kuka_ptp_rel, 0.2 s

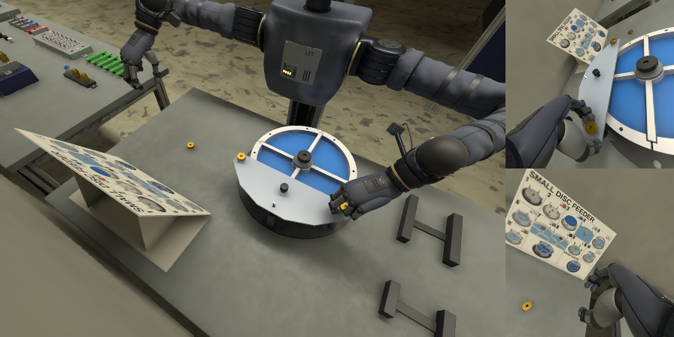R joints 117 83 -90 127 79 -88 55, 439 -350 242, 0 0 -100, 98 -20 0, 36, tips 15 21 124, 24 72 125, 6 72 125, -10 40 66, -22 39 60. L joints 92 81 -88 115 104 -59 -20, 462 302 133, -1 0 -100, -63 78 0, 36, tips 15 -21 124, 23 -72 125, 7 -72 126, -10 -40 66, -22 -39 60. Torso joints 603. Base. Camera 815 230 641, -52 -30 -80, -51 86 1

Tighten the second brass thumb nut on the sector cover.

R: GRIP(35.9)
L: PTP_REL {A1 0.13, A2 1.35, A3 0.24, A4 6.90, A5 -16.40, A6 0.20, A7 28.52}
L: GRIP(35.6)
